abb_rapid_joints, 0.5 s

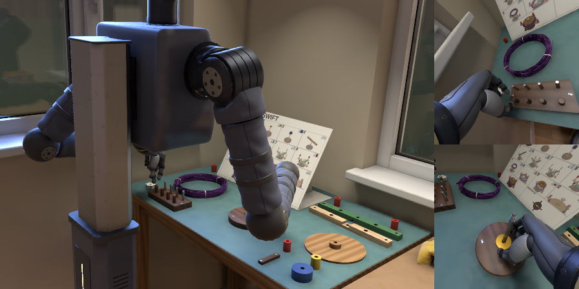R joints 10 13 -35 94 44 -60 -5, 410 26 33, -28 31 -91, 74 67 -1, 21, tips 16 23 125, 15 72 125, 6 45 63, -10 42 56, -22 41 51. L joints -44 12 16 135 2 -59 30, 267 356 74, 0 0 -100, -88 -47 0, 10, tips 15 -29 124, 15 -64 126, 6 -44 75, -10 -40 67, -21 -39 60. Torso joints 777. Base. Camera -588 -953 658, 63 73 -28, 76 -64 4
T_ROB_R: MoveAbsJ [9.5,12.9,-35.0,93.8,43.6,-60.1,-5.0], vmax, fine, tool0;
T_ROB_R: g_MoveTo 20.7;
T_ROB_R: Set_thumb [16.4,22.6,124.5];
T_ROB_R: Set_index [15.4,71.6,125.0];
T_ROB_R: Set_middle [6.4,44.9,62.7];
T_ROB_R: Set_ring [-10.0,42.2,56.1];
T_ROB_R: Set_little [-21.8,41.5,51.0];
T_ROB_L: MoveAbsJ [-44.3,11.8,16.0,134.7,1.9,-59.5,29.9], vmax, fine, tool0;
T_ROB_L: g_MoveTo 9.6;
T_ROB_L: Set_thumb [15.1,-29.0,124.1];
T_ROB_L: Set_index [15.5,-63.6,125.8];
T_ROB_L: Set_middle [6.1,-43.7,74.8];
T_ROB_L: Set_ring [-10.0,-40.3,66.6];
T_ROB_L: Set_little [-21.2,-39.5,59.8];
Set_torso [777.4];
Set_base [0.0,0.0,0.0];

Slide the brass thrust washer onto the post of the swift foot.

T_ROB_R: MoveAbsJ [9.5,12.8,-34.9,93.2,44.2,-59.8,-5.4], vmax, fine, tool0;
T_ROB_R: g_MoveTo 24.1;
T_ROB_R: Set_thumb [16.2,19.7,124.2];
T_ROB_R: Set_index [15.3,74.4,124.9];
T_ROB_R: Set_middle [6.4,44.9,62.6];
T_ROB_R: Set_ring [-10.1,43.1,56.1];
T_ROB_R: Set_little [-21.1,40.6,51.7];
T_ROB_L: g_MoveTo 9.7;
T_ROB_L: Set_thumb [14.4,-29.2,124.1];
T_ROB_L: Set_index [15.3,-64.2,125.9];
T_ROB_L: Set_middle [6.0,-43.6,74.9];
T_ROB_L: Set_ring [-10.8,-40.3,66.2];
T_ROB_L: Set_little [-20.9,-39.5,59.9];
